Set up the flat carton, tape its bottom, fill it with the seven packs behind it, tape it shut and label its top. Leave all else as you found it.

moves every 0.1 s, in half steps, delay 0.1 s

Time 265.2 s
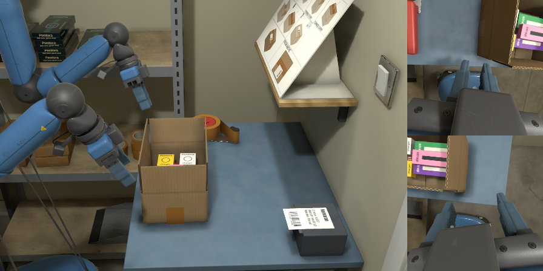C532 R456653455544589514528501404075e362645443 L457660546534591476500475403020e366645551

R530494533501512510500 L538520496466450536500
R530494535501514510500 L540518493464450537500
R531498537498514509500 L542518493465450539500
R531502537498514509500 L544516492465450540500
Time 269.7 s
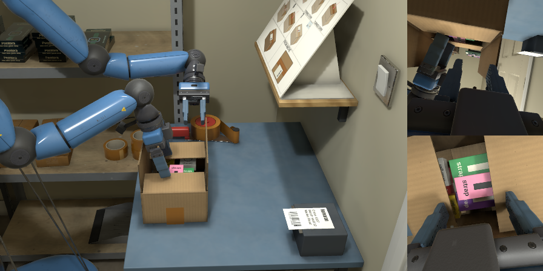C532 R474680499526597500502500400094e391639459 L495663533501548412600500501040e415627564

L541490476
L514512459498500501500
L501520456
L499516467
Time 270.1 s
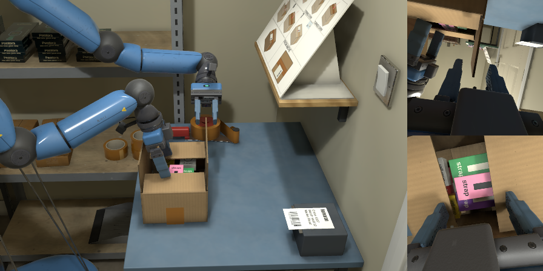C532 R474680499526597500502500400094e391639459 L502662527500542409600499499040e427617565

L500510484
hold
hold
hold
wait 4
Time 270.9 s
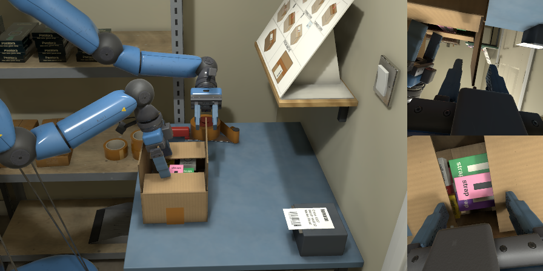C532 R474680499526597500502500400094e391639459 L502664524500542409600499500040e426617563

L500500500500500500460
hold
hold
hold
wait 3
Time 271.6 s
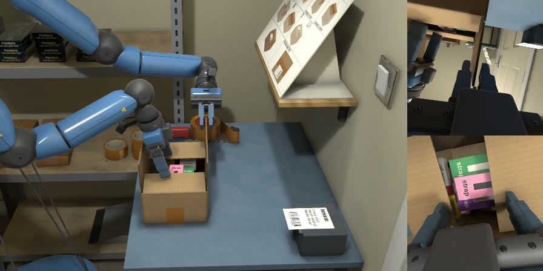C532 R474680499526597500502500400094e391639459 L502664524500542409600499500009e426617563

hold
L501502502500500500500
hold
hold
L494504502501500489500
